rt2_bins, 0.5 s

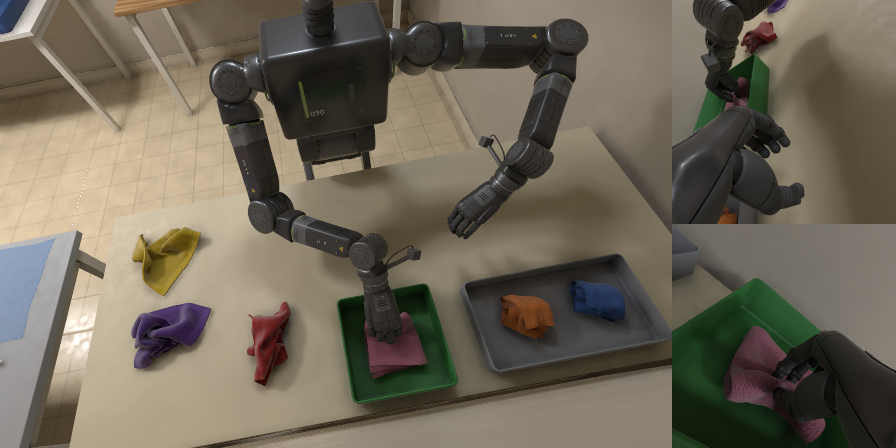R 568 44 51, 20 1 -98, 98 6 20, 3, tips 14 41 123, 24 58 126, 4 60 127, -13 52 122, -27 53 109. L 341 292 117, 0 0 -100, -35 94 0, 46, tips 15 -16 124, 21 -77 125, 4 -78 125, -12 -78 122, -28 -80 110. Base. Camera 739 -31 910, -50 -1 -87, 15 98 -10

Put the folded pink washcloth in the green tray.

0 122 128 116 127 137 120 255 128 128 128 128 128 128 128 128 128 128 128 128 128 128 128 128 128 128 128 128 128 132 128 128 128 128 128 128 128 128 128 128 128 128 128 128 128 128 128 128
